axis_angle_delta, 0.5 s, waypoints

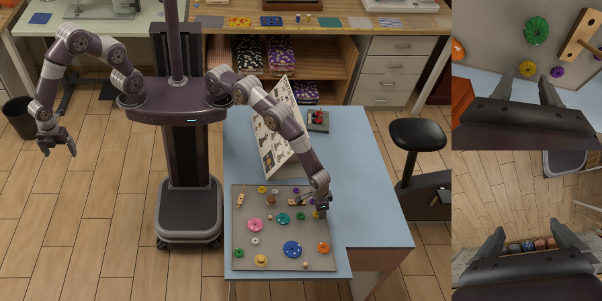R 323 -432 248, 0 0 -100, 0 100 0, 94. L 457 600 44, -2 22 -98, -100 -9 0, 52. Base. Camera 1305 184 1374, -66 2 -75, 1 100 1

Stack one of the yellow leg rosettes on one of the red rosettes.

right position: 0.0 0.0 0.0
left position: 0.1 0.1 -2.1; rotation: 0.85 -0.27 0.45 0.4
base: 0.0 0.0 0.0
